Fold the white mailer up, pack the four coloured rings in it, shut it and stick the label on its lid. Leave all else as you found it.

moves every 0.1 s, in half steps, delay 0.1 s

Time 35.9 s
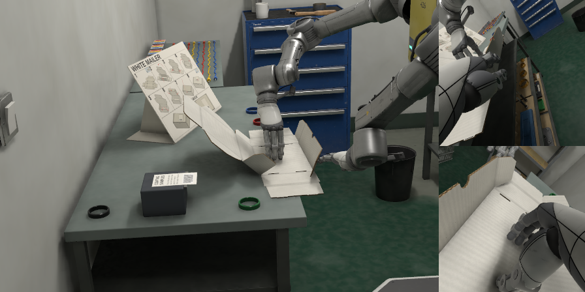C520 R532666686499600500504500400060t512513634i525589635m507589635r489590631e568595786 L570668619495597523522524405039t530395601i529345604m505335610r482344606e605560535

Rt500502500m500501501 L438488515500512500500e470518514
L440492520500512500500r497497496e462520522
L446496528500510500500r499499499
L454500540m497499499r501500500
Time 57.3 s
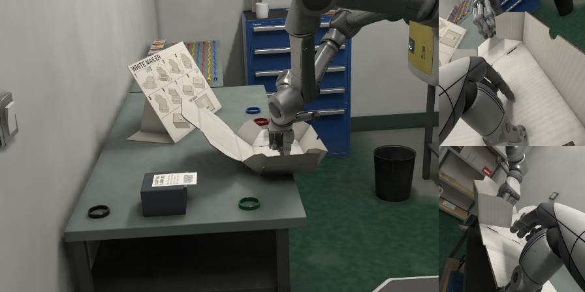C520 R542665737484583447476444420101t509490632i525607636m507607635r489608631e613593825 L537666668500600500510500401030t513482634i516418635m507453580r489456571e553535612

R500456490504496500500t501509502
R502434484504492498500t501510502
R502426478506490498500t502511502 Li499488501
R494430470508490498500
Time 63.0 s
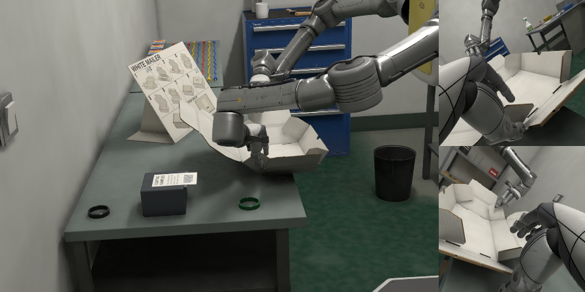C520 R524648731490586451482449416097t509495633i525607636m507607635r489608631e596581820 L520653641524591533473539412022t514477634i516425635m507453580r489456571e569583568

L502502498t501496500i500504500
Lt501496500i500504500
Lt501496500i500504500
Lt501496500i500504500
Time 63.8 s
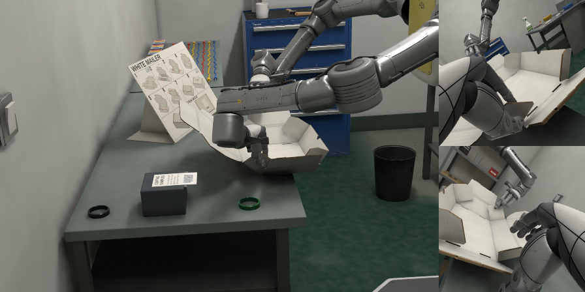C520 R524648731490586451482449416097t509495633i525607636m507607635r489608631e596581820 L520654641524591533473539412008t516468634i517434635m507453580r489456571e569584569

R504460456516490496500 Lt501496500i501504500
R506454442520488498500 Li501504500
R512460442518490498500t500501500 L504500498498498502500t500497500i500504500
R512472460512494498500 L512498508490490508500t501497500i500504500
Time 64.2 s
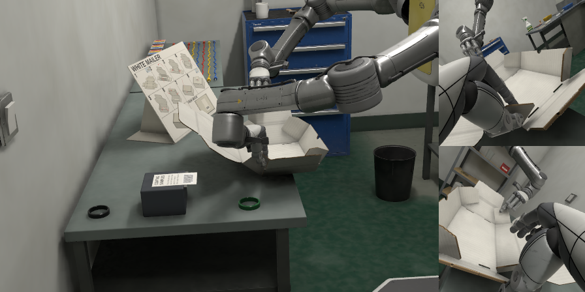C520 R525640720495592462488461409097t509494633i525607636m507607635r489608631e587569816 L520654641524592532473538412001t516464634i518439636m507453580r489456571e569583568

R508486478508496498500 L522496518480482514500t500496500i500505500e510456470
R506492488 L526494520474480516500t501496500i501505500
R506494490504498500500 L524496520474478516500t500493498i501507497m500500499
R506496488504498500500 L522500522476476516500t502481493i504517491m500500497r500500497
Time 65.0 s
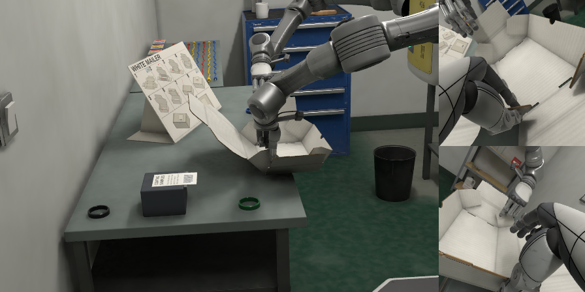C520 R528637714497595469491468406097t509494634i525607636m507607635r489608631e581562812 L527655649498600502503502400000t517460633i519447633m507453576r489456567e568554565

R504498494502498500500t500502500 L510508510492482508500t505467484i505527485m500500497r500500497e482454534
R502498494 L510508510494486506500t505467484m500500497r500499497e498508502
R500496490502500500500 L512510510494486506500t505467483m500500497r500499497e512558474
R502496488504500500500 L512514510492480510500t505466483m500500497r500499497
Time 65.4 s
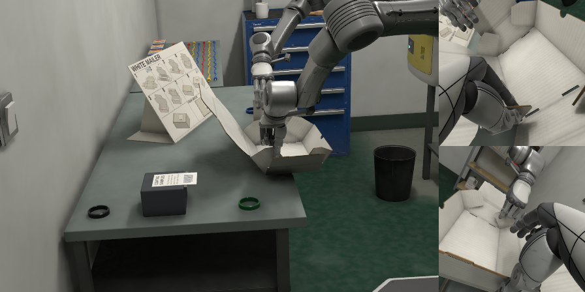C520 R528637713497595469492469405096t510495634i525607636m507607635r489608631e581562811 L529656652494600497514498401000t517460634i519447634m507453572r489456564e567549568

R506496486504498500500 L510518512492472516500t505467483m500500497
R506496486504498498500 L506518512492468522500t505467484i506527484m500499497r500499498
R504496486504498498500 L504518514492466522500t505467484
R504498486504498500500 L502520514494466522500t505467484r500498499
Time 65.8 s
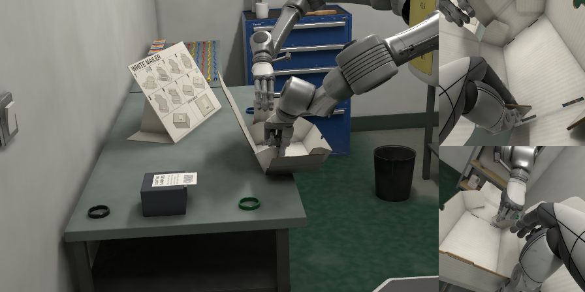C520 R529637710498596473493473404096t510495634i525607636m507607635r489608631e578559808 L531658655482597487537494407000t517460633i519447634m507452568r489454561e573576560

R504498486504498500500t500501499 L500520512496466522500t505467484i506527484
R508498490504500500500 L500520510498466520500t505467484
R512498494 L500520510500466518500t505467484e508574526
L498516504500476514500t505467484
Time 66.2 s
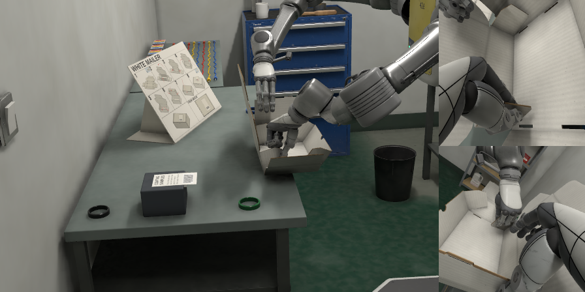C520 R530637708498597475493475403096t510495633i525607636m507607635r489608631e576558807 L531661658473594481556499417000t517459633i519447634m507452568r489453560e575589562

R504498500 Lt505467484
Rt500500501 Lt505467483
L498506494t505467483
R502498500 Lt505467483
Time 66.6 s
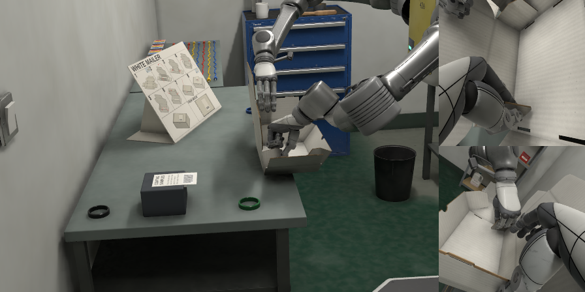C520 R530637708498597475493475403097t509494633i525607636m507607635r489608631e577558807 L531662659470593479561502421000t517459633i518447634m507452568r489453560e576595565

R510502526492504502500 Lt505467484
R520510558482512502500 Lt505467484
R521520576476514502500t500501500 Lt505467484
R511528580476514504500 Lt505467483
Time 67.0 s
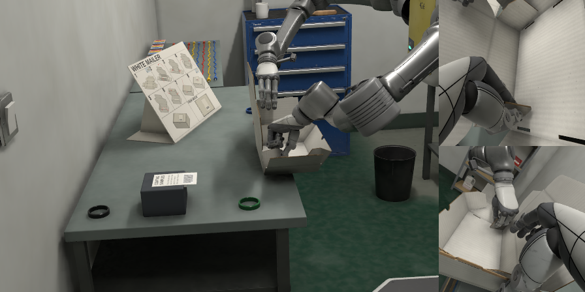C520 R532638716496594467488467407096t509495634i525607636m507607635r489608631e584562814 L531662659470593479561502421000t517459633i518447634m507452568r489453560e576595565

R501540574476514504500 Lt505467483
R501546566476514504500 Lt505467483
R531528560482518502500t500499500 Lt505467483
R567500561486526498500 Lt505467483
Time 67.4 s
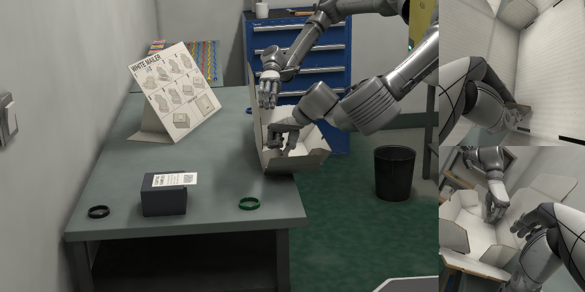C520 R535646733489586451478449417096t510496634i525607636m507607635r489608631e606579826 L531662660470593479561502421000t517459633i518447634m507452568r489453560e576595565

R585486561486530496500 Lt505467483
R585486565486532496500 Lt505467483
R574492563486534494500 Lt505467483
R560498560486534494500 Lt505467483
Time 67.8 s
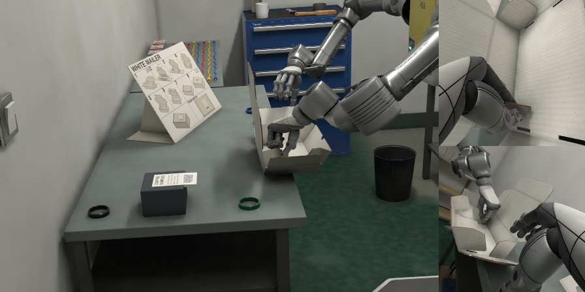C520 R552643747479581446457442430097t509495634i525607636m507607635r489608631e635576834 L531662659470593479561502421000t517459633i518447634m507452568r489453560e576595565

R548506552486534494500 Lt505467483
R542514544486534494500 Lt505467483
R534520534486534494500 Lt505467483
R528526524486534494500 Lt505467483i506527484
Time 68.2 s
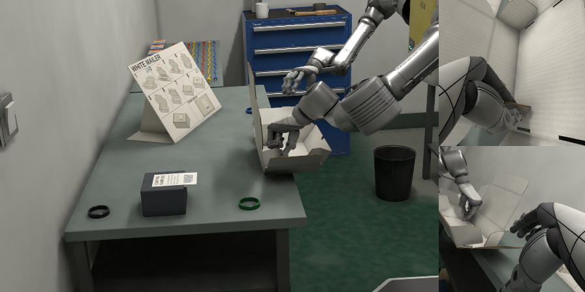C520 R560645757470577444441439447097t509495634i525607636m507607635r489608631e651578835 L531662659470593479561502421000t517459633i518447634m507452568r489453560e576595565

R522534512486536494500 Lt505467483
R520540500486536494500 Lt505467483
R516544488486534494500 Lt505467483
R512546478486534494500 Lt505467483
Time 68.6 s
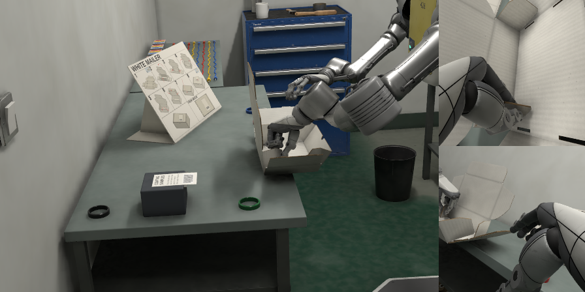C520 R564653759459573445427438472097t509495634i525607636m507607635r489608631e673596828 L531662659470593479561502421000t517459633i518447634m507452568r489453560e576595565

R510548466488534494500 Lt505467483
R510546458488534494500 Lt505467483
R510542452486534494500 Lt505467483
R510538446486534494500 Lt505467483
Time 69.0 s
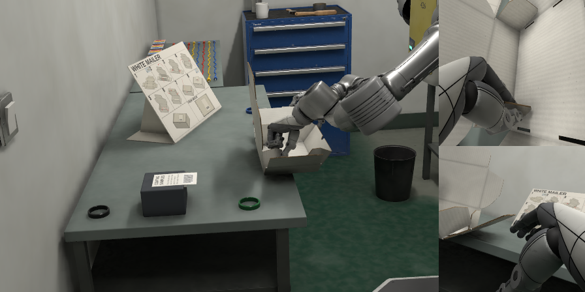C520 R565663752449569449420440498097t509495634i525607636m507607635r489608631e692625802 L531662659470593479561502421000t517459633i518447634m507452568r489453560e576595565

R508526444486534496500 Lt505467483
R508514446486536494500 Lt505467483
R510498450486534494500 L498506494t505467483
R510482458486532494500 Lt505467483
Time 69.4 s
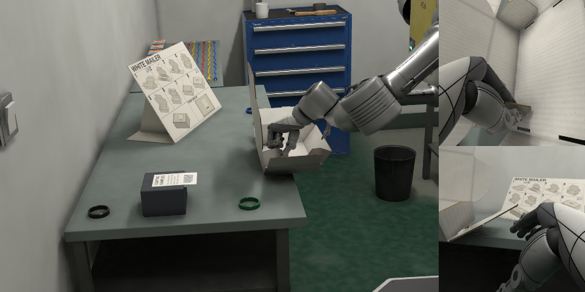C520 R567668739439566457421446529097t509495634i525607636m507607635r489608631e704644749 L531662659470593479561502421000t517459633i518447634m507452568r489453560e576595565

R506482476492522496500 Lt505467483
Lt505467483
R502498500 Lt505467483
R502500502498500500500 Lt505467483
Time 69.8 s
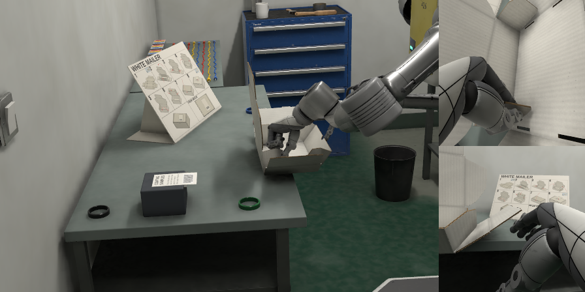C520 R568666736436566461423449539097t509495634i525607636m507607635r489608631e705644733 L531662659470593479561502421000t517459633i518447634m507452568r489453560e576595565

Lt505467483
Lt505467483
R492500500 Lt505467483
R472504502 Lt505467483
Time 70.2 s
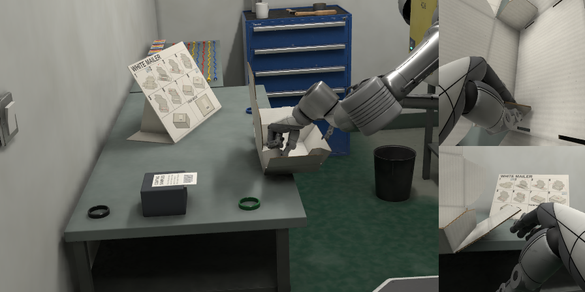C520 R567666736436566461424449539097t509495634i525607636m507607635r489608631e704644733 L531662659470593479561502421000t517459633i518447634m507452568r489453560e576595565

R458504502 Lt505467483
R458496496e458522502 Lt505467483
R470480488e470514502 Lt505467483
R490464478e488506496 Lt505467483
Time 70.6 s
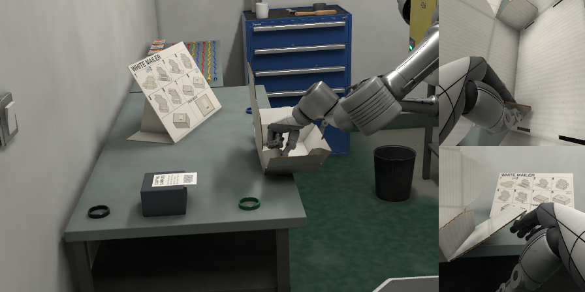C520 R559666735436566461423449539097t509495634i525607636m507607635r489608631e697648733 L531662659470593479561502421000t517459633i518447634m507452568r489453560e576595565

R502456468e500500490 Lt505467483
R506458460e502498488 Lt505467483
R504462456500500502500e502498488 Lt505467483
R504468454e500498490 Lt505467483
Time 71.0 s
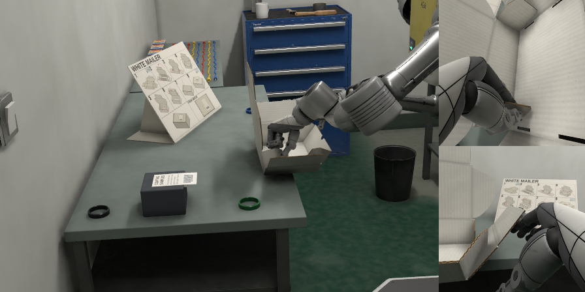C520 R559657728436566461423449539097t509495634i525607636m507607635r489608631e696648731 L531662659470593479561502421000t517459633i518447634m507452568r489453560e576595565

R502472452i500499500e498500490 Lt505467483i506526485
R498476450e492502488 Lt505467483
R496484458e490504490 Lt505467483
R498494478e494504498 Lt505467483
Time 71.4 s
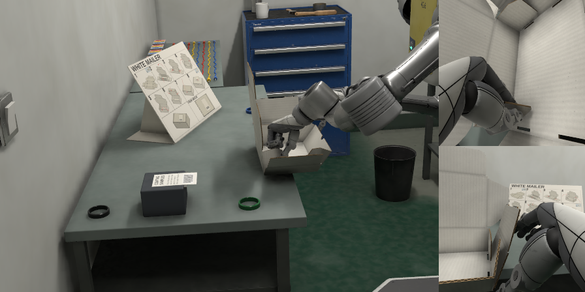C520 R559651716435566461424449539096t509495634i524606636m507607635r489608631e695648727 L531662659470593479561502421000t517459633i518447634m507452568r489453560e576595565

R500498494i501501500e496502504 Lt505467483
Re498502504 Lt505467483
Lt505467483
Re498504516 Lt505467483
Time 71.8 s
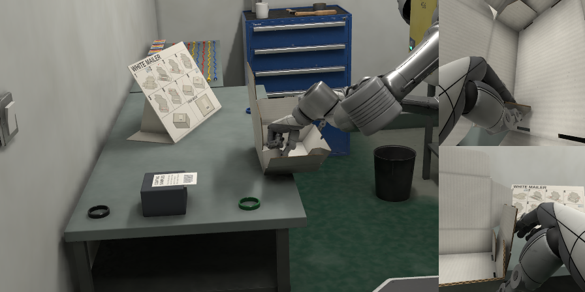C520 R559651715435566461424449539096t509495634i524607636m507607635r489608631e695648727 L531662659470593479561502421000t517459633i518447634m507452568r489453560e576595565

Re496508546 Lt505467483
Re491510568 Lt505467483
Re487510578 Lt505467483
Re483508584 Lt505467483
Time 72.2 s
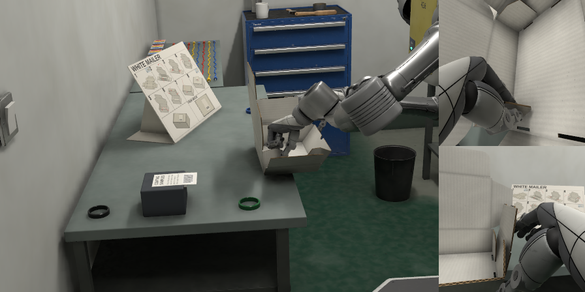C520 R559651715436566461424449539096t509495634i525607636m507607635r489608631e694650735 L531662659470593479561502421000t517459633i518447634m507452568r489453560e576595565

Re477506590 Lt505467483
Re469502596 Lt505467483
Re461498602 Lt505467483
R498498498500500500500t501503500i500497500m500497500r500497500e459498582 Lt505467483
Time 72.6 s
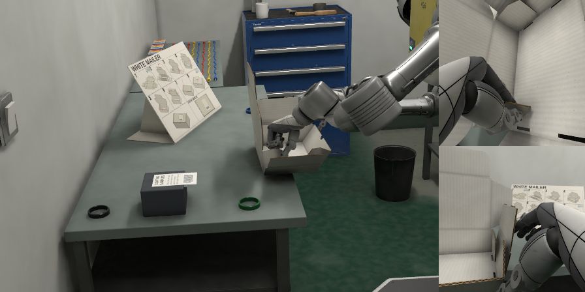C520 R559651716435566461424448539096t509495634i525607636m507607635r489608631e690651754 L531662659470593479561502421000t517459633i518447634m507452568r489453560e576595565

R492498496500502498500t501507500i500494500m500493500r500494500e466504536 Lt505467483
R488496492498504498500t502509500i500491500m500490500r500491500e474510500 Lt505467483
R492494490498506498500t502510500i500490500m500490500r500490500 Lt505466483
R496496490500506498500t500499500i501489500m500490500r500489500 Lt505466483
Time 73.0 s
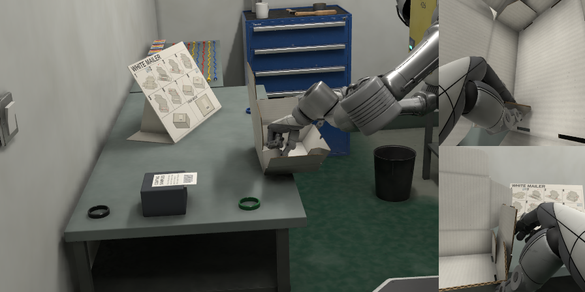C520 R557650715435566462424450542082t511502634i524600635m507599635r489600631e683651763 L531662659470593479561502421000t517459633i518447634m507452568r489453560e576595565

R496498492500506500500t500506501i500499501m500501500r500497500 Lt505467483
R496496492502506500500t500513501i500497501m500501500 Lt505467483
R496496490508506500500t501522500i500494501m500501500 Lt505467483
R494494486512506500500t500518499i500492500m500498500 Lt505466483
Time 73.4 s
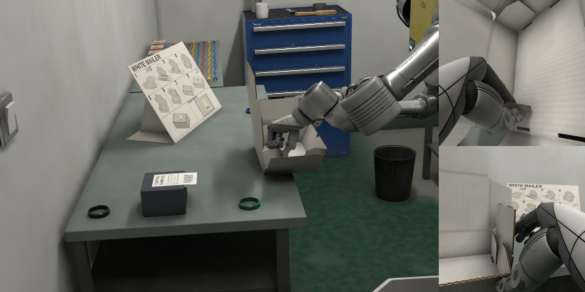C520 R555650713434567467426449545071t512509635i524596636m507596635r489595631e682653758 L531662659470593479561502421000t517459633i518447634m507452568r489453560e576595565

R494496484514506502500t500516498i500488499m500493499r500498500e476510488 Lt505466483
R494498484514506504500t499512497i500486498m500490499r500494500e476508494 Lt505466483
R494498486516506506500t499506499i500490499m500490500r500491500e480506494 Lt505466483
R494498486516502506500t498503499m500493500r500490500e478506504 Lt505466483
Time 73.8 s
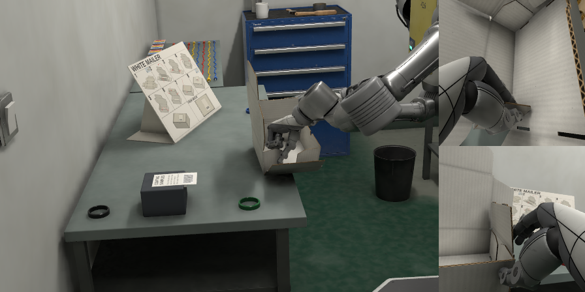C520 R554649711431569478430443543047t514524633i524587635m507587635r489591631e678655755 L531662659470593479561502421000t517459633i518447634m507452568r489453560e576595565

R492498488514494504500t497499500i501495500m500497500r500490500e474506518 Lt505466483
R490498492510492502500t497498500i501496500 Lt505466483
R494500494504494502500t497497500i502498500m500501500r500497500 Lt505466483
Rt497498500 Lt505466483
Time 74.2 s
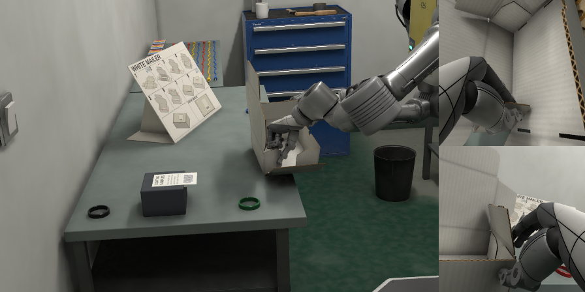C520 R552649709429568482431438536047t514521634i523586635m507583635r489580631e674656757 L530662659470593479562502421000t517459633i518447634m507452568r489453560e576595565

Rt498499500 Lt505466483
Rt498499500i501499500 Lt505466483
R500500494504494500500t499500500 Lt505466483
R502500492512484502500i500499500 Lt505466483
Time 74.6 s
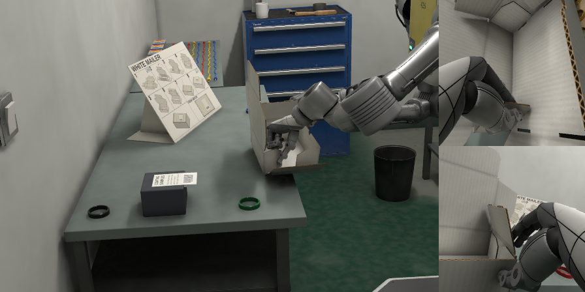C520 R552649709429568482431437535050t513519634i523586635m507584635r489580631e674656758 L530662659470593479562502421000t517459633i518447634m507452568r489453560e576595565

R502500488516474502500i501500500r500501500 L502502500t505466483
R500500488514470498500t500499500i501501500m500501500 L502500500t505466483
R496500488514468494500r500501500 L502498500t505466483
R496502488512470490500r500501500 L502494500t505466483
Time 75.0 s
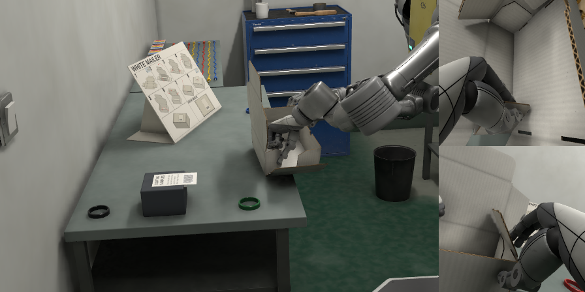C520 R552649707433570477426435517053t513518634i522589635m507584635r489581631e670654767 L530662659470593479562502421000t517459633i518446634m507452568r489453560e576595565

R496502490512472486500i502497500e425478579 L500492500t505466483
R494502490514472482500 L500492500t505466483
R494504488516472478500t501503500i502496501 L500494500t505467483
R494504488518476480500t500503500i502498500r500504500 L500496500t505467483
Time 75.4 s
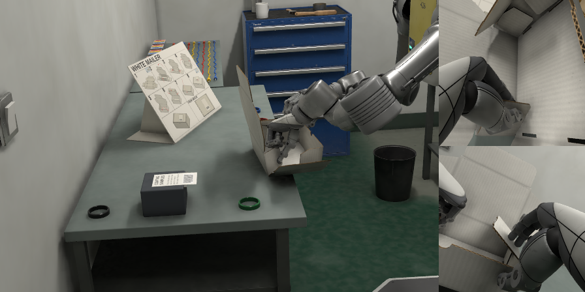C520 R551649705446579472418443495055t513516634i523589635m507585635r489582631e656650783 L531661659470593479562502421000t517459633i518446634m507452568r489453560e576594564

R498504490516482484500t500508499i501498500m500499500r500501500 Lt505467483
Rt501508500i500498500 Lt504467483
R502502496502496496500t501508500i500498500m500498501r500498500 Lt504467483
Rt500508500i500498500m500497501r500498500 Lt504467483
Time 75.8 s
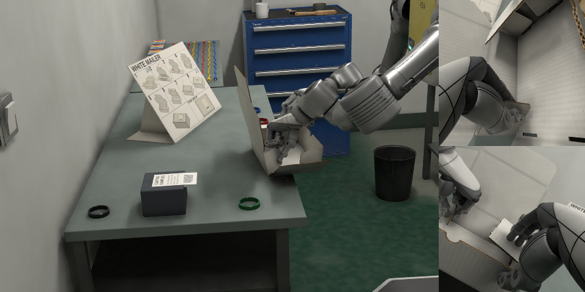C520 R551650704456586474415451482053t513517634i525586635m506586634r489583631e642646791 L531661659470593479562502421000t517459633i518446634m507452568r489453560e576594564

Rt500508499i500498500r500498500 Lt504467483
R496502498502494496500t500507499r500499500 Lt504467483
R490504494506486492500t500502500i500502500m501500500r500504500 Lt504467483
R486506492510480490500t499496500i500505500m501504500r500508500 Lt504467483
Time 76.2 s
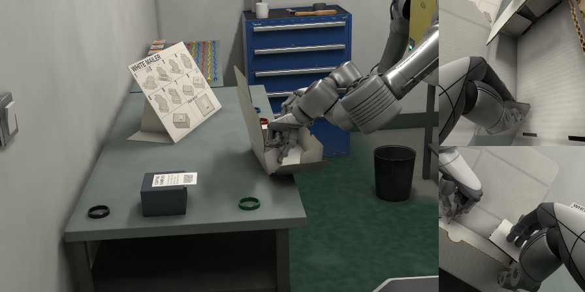C520 R550650703458587474415453478051t513518634i525584635m506586635r489581631e640645792 L531660659470593479562502421000t517459633i518446634m507452568r489453560e576594564

R484506490510476488500t499494500i500506500m501505500r500509500 Lt504467483
R490504494512476486500t499495500m501505501 Lt504467483
R504498500514478480500t500497500 Lt504467483
R516494504516480476500m500502501 Lt504467483
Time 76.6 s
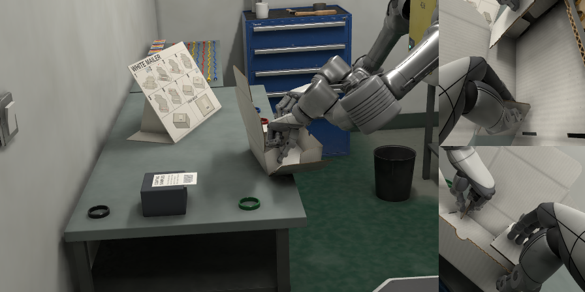C520 R549650702473593477416465458065t512510634i525590635m506592635r489591631e623634801 L531661659470593479562502421000t517459633i518446634m507452568r489453560e576594564

R520492506518478478500t500500499 Lt504467483
R516494508518476480500t500501500 Lt504467483
R508494508518474484500m500496500 Lt504467483
R500494508516472488500m500494500e438426525 Lt504467483
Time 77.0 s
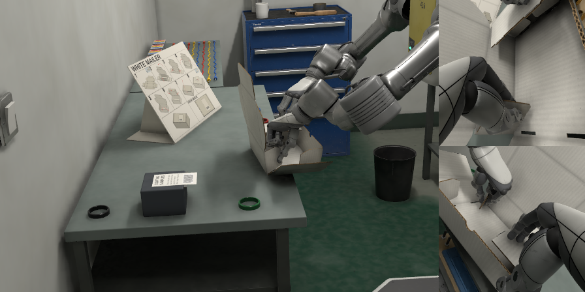C520 R552649704489599487421483440066t512511634i525591635m506596635r489591631e609621807 L531660659470593479562502421000t517459633i518446634m507452568r489453560e576594564

R498496508516470488500m501493500 Lt504467483
R498496508516470488500m501493500 Lt504467483
R498494508514470488500m501493500 Lt504467483
R496494508514470490500m500494500 Lt504467483
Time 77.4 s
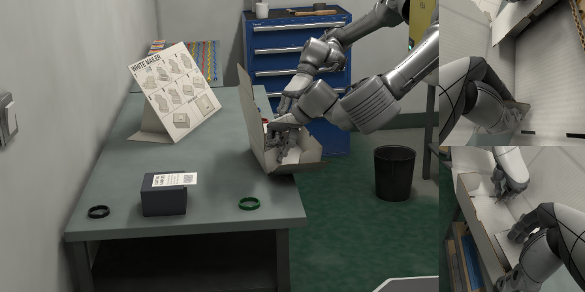C520 R551648706498600497437497423064t512511634i525591635m507591635r489591631e597605811 L530660659470593478562502422000t517458633i518446634m507452568r489453560e576594564

R494498508514470492500m500495500 Lt504467483
R492500504508470494500 Lt504467483
R486504504502468496500 Lt504467483
R482506502498466498500m500499501 Lt504467483
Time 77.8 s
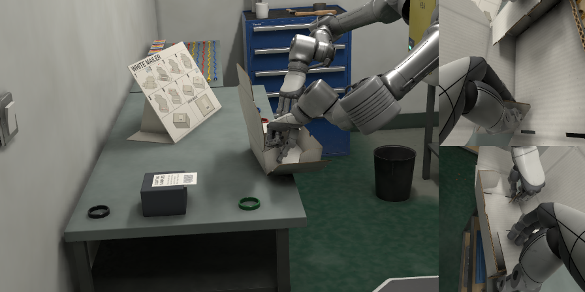C520 R550648708502600504454504411062t512511634i525591635m507587635r489591631e591597811 L530660659470593478562502422000t517459633i518446634m507452568r489453560e576594564

R480506502496466500500m499501501 Lt504467483
R480506502494466502500m499504502 Lt504467483
R480508502492468502500m499506502 Lt504467483
R478510500490468500500m500506501 Lt504467483
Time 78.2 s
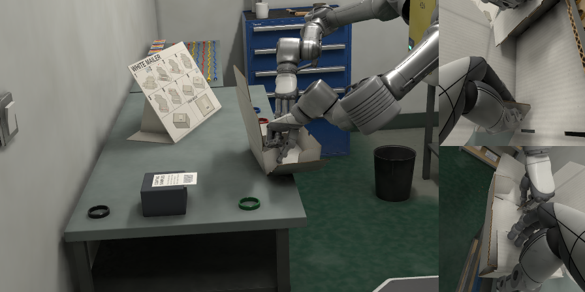C520 R545649708500600500479500402061t512511634i525591635m506586635r489591631e587589811 L530661658470593478562502422000t517459633i518446634m507452568r489453560e576594564

R476512500488470500500m500506501 Lt504467483
R476512500486470500500 Lt504467483
R478512500486470502500 Lt504467483
R484510498488476502500m499501500 Lt504467483
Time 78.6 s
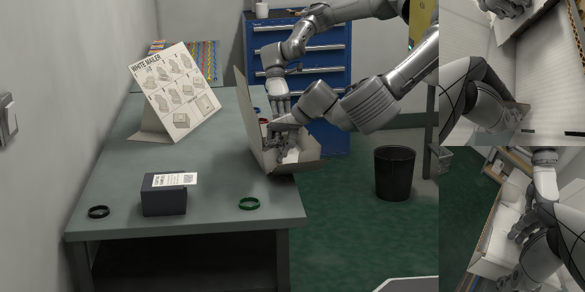C520 R539652708501599489506489401064t512511634i525591635m507592636r489591631e583586809 L530661659470593478562502422000t517459633i518446634m507452568r489453560e576594564

R492504498494488500500 Lt504467483
Lt504467483
Lt504467483
Rm500499500 Lt504467483
R500504500502500500500t500503500i500497500m501497500r500497500 Lt504467483
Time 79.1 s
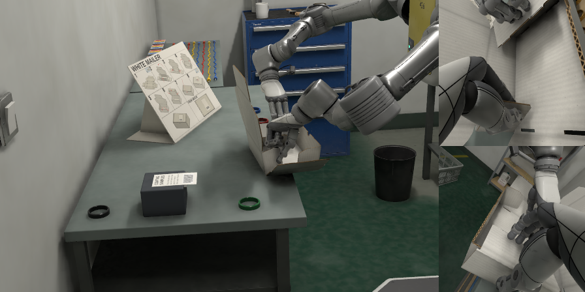C520 R538652708502599486511486402064t512511634i525591635m506593636r489591631e582587808 L530661659470593478562502422000t517459633i518446634m507452568r489453560e576594564

R494510500506498500500t501504500i500495500m501495500r500495500 Lt504467483
R488514500510498502500t501504500i500495500r500495500 Lt504467483
R486514500510498502500t501504500i500495500m500495500r500495500 Lt504467483
R486514498510498502500t501504500i500495500m499500500r500495500 Lt504467483i506527484
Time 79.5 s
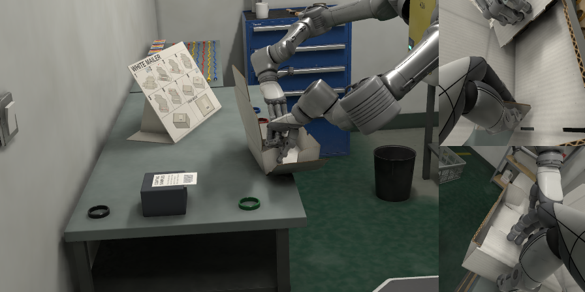C520 R536654708501600491512490401056t513515634i525586635m507589636r489586631e580587805 L530661659470593478562502422000t517459633i518446634m507452568r489453560e576594564

R488514498510498502500t501504500i500501500r500495500 Lt504467483
R488514500510498502500t501504500i500502500r500495500 Lt504467483
R488514500510496502500t501504500m500501500r500499500 Lt504467483
R490514500508498500500t501504500 Lt504467483
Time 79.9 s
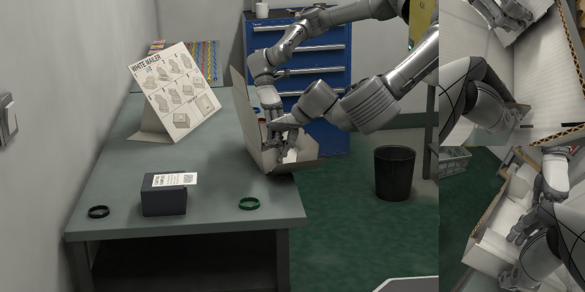C520 R533658708500600497515497401052t513519634i525585635m506589636r489581631e576588801 L530661659470593478562502422000t517459633i518446634m507452568r489453560e576594564

R496512500t500506499i500495500m500497500 Lt504467483
R500510500t500506499e494498494 Lt504467483
R502508500t500506499m500496499e496498496 Lt503467483
R502508500t500506499i500496499r500498500 Lt503467483
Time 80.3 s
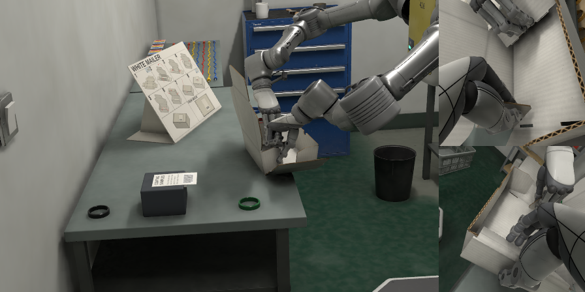C520 R531660708500600500515500401047t514522634i525583636m506587636r489582631e575587800 L530661659470593478562502422000t517459633i518446634m507452568r489453560e576594564

R504510500t500506499m500498499 Lt503467483
R502510500t500506499 Lt503467483
R500510502t500506499m500499500r500498500 Lt503467483
R498510502 Lt503467483
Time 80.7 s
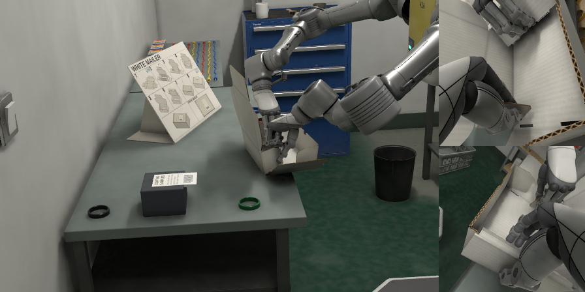C520 R531661708500600500515500401044t514523634i525581635m506585634r489581631e575588800 L530661659470593478562502422000t517459633i518446634m507452568r489453560e576594564

R498510502t500505500 Lt503467483
R498508502t499504500 Lt503467483
Lt503467483
Rt499504499 Lt503467483
